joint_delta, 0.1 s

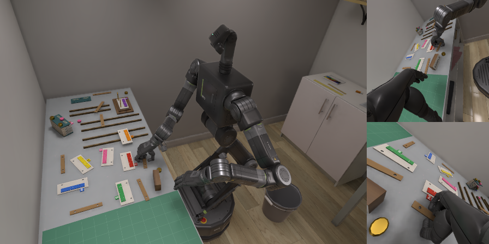R joints 26 1 -53 97 -12 -93 61, 434 26 817, 1 0 -100, 99 -17 2, 14, tips 17 27 107, 18 67 108, 6 43 74, -10 40 66, -22 39 60. L joints -11 56 27 118 87 -86 -35, 327 381 965, 0 0 -100, -65 76 0, 96, tips 15 12 123, 21 -106 124, 4 -106 125, -13 -107 122, -28 -104 102. Torso joints 334. Base. Camera 661 931 1811, -35 -71 -61, -92 40 6

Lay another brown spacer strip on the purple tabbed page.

R495502499491497513505499t500500500i499499501m500500500r500500500l500500500 L501500499499500500499500 B500500500
